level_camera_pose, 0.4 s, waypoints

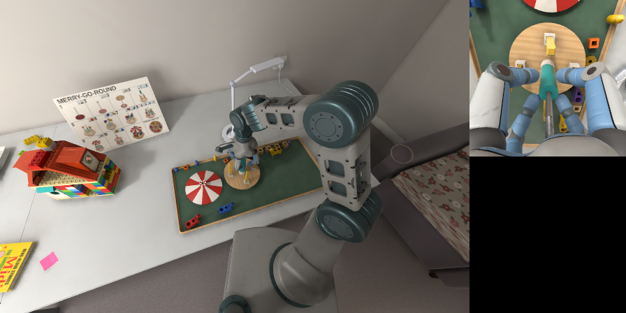R 35 651 432, 2 100 2, 39 -3 92, 41, tips 0 -30 157, 30 0 158, 0 30 157, -30 0 158. Base. Head 8 55. Camera 1526, 0 82 57, 100 0 0
R509663358502600502539497592041t500500500i500500500m500500500r500500500 B500500500 E500500

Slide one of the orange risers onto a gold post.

R506636359502600502539497592042t500499500m500501500
